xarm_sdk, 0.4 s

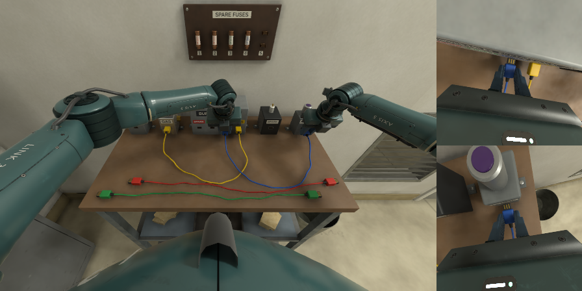R 601 -342 47, 37 1 -93, 0 -100 -1, 21. L 603 -27 51, 36 -7 -93, -2 -100 7, 21. Base. Head 0 46. Camera 110 0 474, 70 0 -72, 0 -100 0
right.set_servo_cartesian([601.2, -342.2, 46.8, -179.1, -21.9, -0.4])
right.set_gripper_position(161)
left.set_servo_cartesian([603.4, -26.6, 50.8, 175.6, -21.0, 0.7])
left.set_gripper_position(164)
base.move(0.0, 0.0, 0.0)
head.move(0.0, 45.7)

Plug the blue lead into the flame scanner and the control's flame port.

right.set_servo_cartesian([619.8, -342.0, 47.3, -179.1, -23.4, -0.4])
right.set_gripper_position(0)
left.set_servo_cartesian([621.1, -27.3, 50.4, 175.1, -22.4, 0.8])
left.set_gripper_position(0)
base.move(-0.2, 0.0, 0.0)
